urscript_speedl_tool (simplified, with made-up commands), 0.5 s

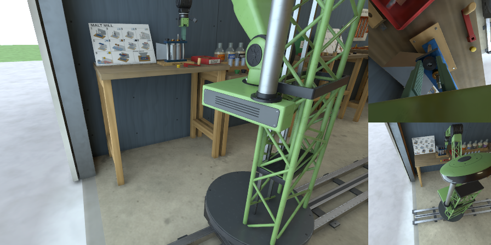R -4 56 1597, 0 100 0, 21 0 -98, 30. Base. Camera 1018, 0 40 92, 100 -1 0

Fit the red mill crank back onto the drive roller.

speedl(in_tool([-0.001, 0.000, -0.027, 0.00, 0.00, -0.04]), a=5)
rq_move(176)
set_base([0.000, 0.000, 0.000])
